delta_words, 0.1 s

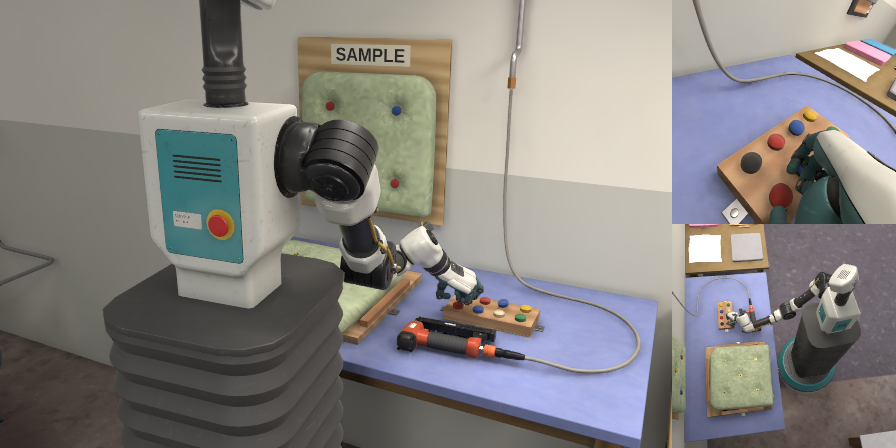R 306 721 1507, 3 94 34, 100 0 -9, 23, tips 17 20 106, 17 73 108, 6 44 74, -10 40 66, -21 39 60. Base. Camera 749, 0 32 95, 100 1 0

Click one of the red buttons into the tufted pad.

R down 19 near 1 tipaway 0 close 1t500500500i500500500m500500500r500500500l500500500 B500500500
